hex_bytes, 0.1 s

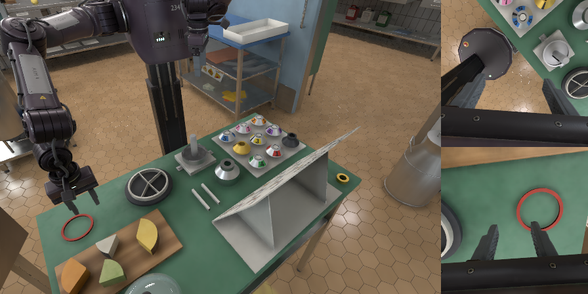R -398 593 408, -1 100 0, -80 0 -60, 47. L -71 349 818, 0 100 0, -13 0 -99, 84. Base. Camera 1505, 0 67 75, 100 0 0

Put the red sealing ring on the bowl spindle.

7F780280F800800800C8287183B8658057FC58E3C8800800800
